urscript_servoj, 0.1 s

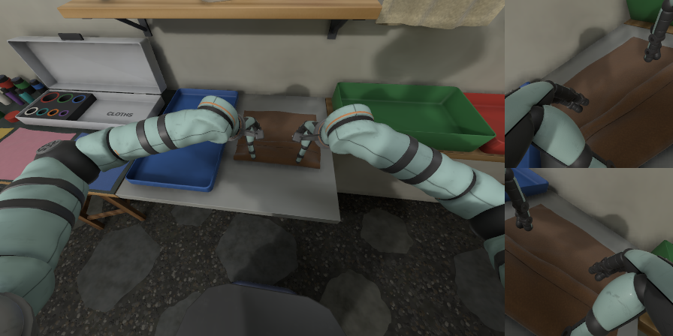R joints 68 44 -48 112 67 -95 105, 565 -54 50, 0 29 -96, 100 0 0, 81, tips 13 -11 103, 18 89 104, 3 89 106. L joints 72 51 -55 113 69 -87 106, 565 69 49, 0 -29 -96, -100 1 0, 81, tips 13 10 103, 18 -89 104, 3 -90 105. Torso joints 141. Base. Head 9 41. Camera 213 13 455, 54 11 -83, 14 -99 -4
servoj([1.1874, 0.7667, -0.8356, 1.9510, 1.1771, -1.6535, 1.8398]) # right
rq_move(0) # right
set_thumb([0.013, -0.011, 0.103]) # right
set_index([0.018, 0.089, 0.104]) # right
set_middle([0.003, 0.089, 0.106]) # right
servoj([1.2623, 0.8852, -0.9517, 1.9714, 1.1957, -1.5099, 1.8418]) # left
rq_move(0) # left
set_thumb([0.013, 0.010, 0.103]) # left
set_index([0.018, -0.089, 0.104]) # left
set_middle([0.003, -0.090, 0.105]) # left
set_torso([0.141])
set_base([0.000, 0.000, 0.0000])
set_head([0.1489, 0.7194])

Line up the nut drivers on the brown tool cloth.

servoj([1.1787, 0.7606, -0.8364, 1.9465, 1.1647, -1.6400, 1.8364]) # right
set_index([0.018, 0.089, 0.105]) # right
set_middle([0.003, 0.089, 0.105]) # right
servoj([1.2576, 0.8765, -0.9564, 1.9685, 1.1837, -1.5087, 1.8453]) # left
set_thumb([0.013, 0.011, 0.103]) # left
set_base([0.000, 0.000, -0.0001])
set_head([0.1471, 0.7196])
